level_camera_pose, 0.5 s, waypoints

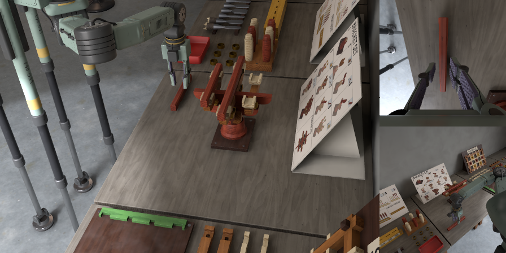R -108 881 1398, 0 100 1, 96 0 -27, 33. Base. Camera 939, -5 61 79, 100 8 0
R473720600500600501596500473033 B500500500

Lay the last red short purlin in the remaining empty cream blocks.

R473728599
